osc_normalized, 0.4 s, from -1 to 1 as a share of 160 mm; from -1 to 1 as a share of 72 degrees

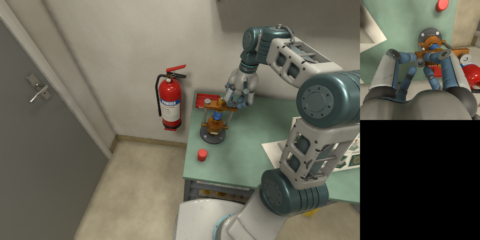R 539 4 1070, 0 0 -100, 78 63 0, 33, tips 0 -26 157, 26 0 157, 0 26 157, -26 0 157. Base. Camera 16 173 1559, 62 8 -78, 13 -99 0

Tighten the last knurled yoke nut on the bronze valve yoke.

[-0.001, 0.001, 0.002, 0.001, 0.001, 0.713, 0.59, 0.000, 0.000, 0.000, 0.000, 0.000, 0.000, 0.000, 0.000, 0.000, 0.000, 0.000, 0.000, 0.000, 0.000, 0.000]
